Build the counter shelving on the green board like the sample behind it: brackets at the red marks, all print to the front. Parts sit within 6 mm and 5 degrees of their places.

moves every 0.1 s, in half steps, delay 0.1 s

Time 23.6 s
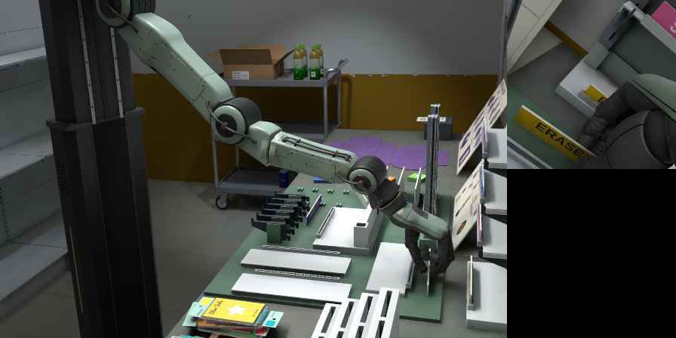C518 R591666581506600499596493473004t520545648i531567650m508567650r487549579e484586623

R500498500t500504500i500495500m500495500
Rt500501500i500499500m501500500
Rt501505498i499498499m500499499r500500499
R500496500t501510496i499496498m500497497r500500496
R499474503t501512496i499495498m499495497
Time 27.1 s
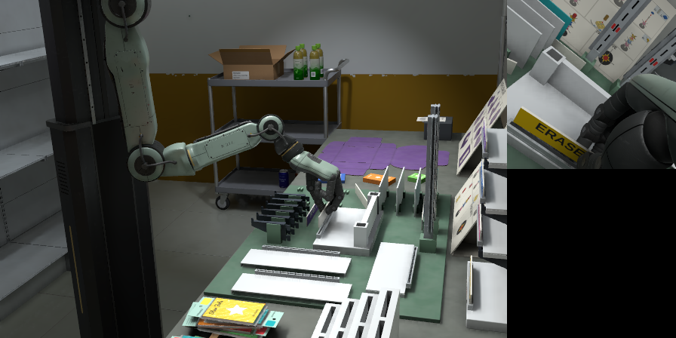C518 R540657654507600495595492469000t519547648i531565650m507565649r487551568e422618657

R499516498
R499512498502502499500
R499510498504502499500
R499508498503502497500
R499508498503502497500
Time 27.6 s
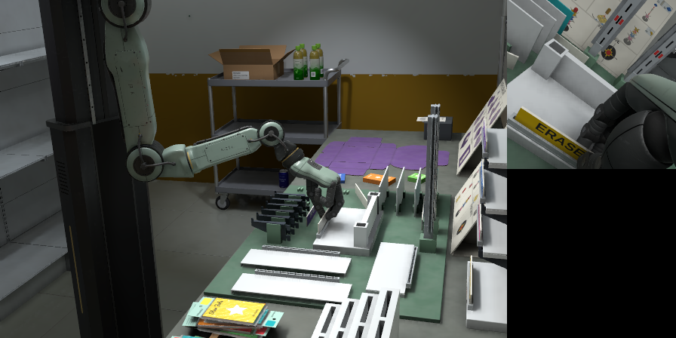C518 R540660653508600497594491468000t519547648i531565650m507565649r487551568e420618657

R498504501504500499500
R500500500502500499500
hold
hold
Rt501508497m500496498r500501500
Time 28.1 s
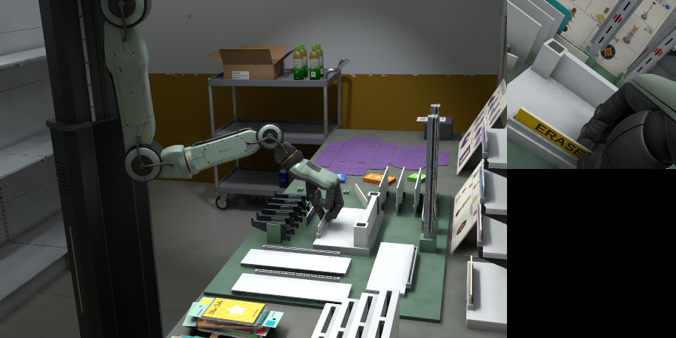C518 R540660653509600498594491467000t519547648i531565650m508565649r487551568e420618657

Rt500503499i500499499m500499499
Rt500499500i500501500m500501500r500499500
Rr500499500
Rt500499500i500501500m500501500
Rt500499500i500501500m500501500
Rt500497500i500503500m500503500
